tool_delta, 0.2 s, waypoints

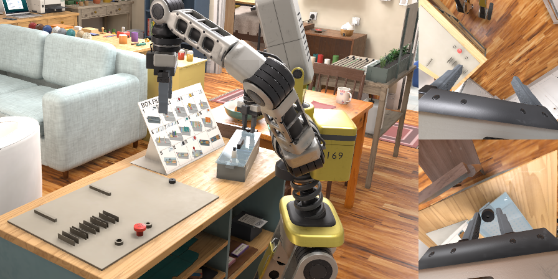R 211 783 2223, 0 100 0, 74 0 -67, 35. L -85 367 1214, 0 100 0, -1 0 -100, 110. Base. Camera 878, 2 35 94, 100 -5 0

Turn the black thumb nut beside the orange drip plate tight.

R500500500500501448500 L500500500 B500500500
